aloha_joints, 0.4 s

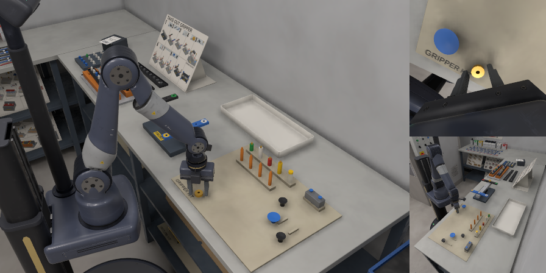R joints 5 27 114 0 39 -70, 389 -25 28, 0 0 -100, 90 -43 0, 44. Torso joints 486. Camera 144 -961 972, 23 77 -59, 95 -30 -3
[0.082, 0.467, 1.983, 0.008, 0.689, -1.217, 0.40, 0.486]

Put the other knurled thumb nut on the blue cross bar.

[0.080, 0.478, 1.987, 0.008, 0.673, -1.215, 0.40, 0.486]
